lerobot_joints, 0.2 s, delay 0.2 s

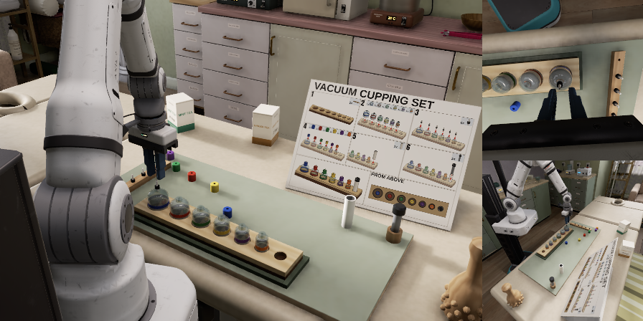R joints -11 30 120 0 31 33, 504 87 134, 0 0 -100, 36 93 0, 20. Torso joints 518. Base. Camera -394 -309 698, 86 18 -48, 21 -98 1
{"j1.pos": -11.2, "j2.pos": 29.8, "j3.pos": 119.6, "j4.pos": -0.3, "j5.pos": 30.5, "j6.pos": 32.8, "grip.pos": 18, "t1.pos": 518.3, "forward.pos": 0.0, "left.pos": 0.0, "turn_left.pos": 0.0}

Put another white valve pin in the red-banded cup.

{"j1.pos": -18.0, "j2.pos": 34.7, "j3.pos": 110.1, "j4.pos": -0.3, "j5.pos": 35.2, "j6.pos": 39.5, "grip.pos": 18, "t1.pos": 518.2, "forward.pos": 0.0, "left.pos": 0.0, "turn_left.pos": 0.0}
